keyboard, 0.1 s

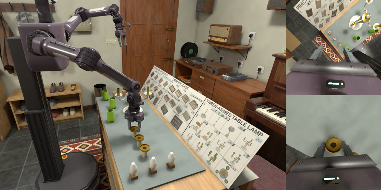R -45 640 904, 0 100 1, 91 0 -42, 54. L -168 223 1557, 19 98 -8, -39 0 -92, 70. Base. Camera 714, 1 41 91, 100 -1 0

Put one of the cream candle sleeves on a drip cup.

R> r4 x10
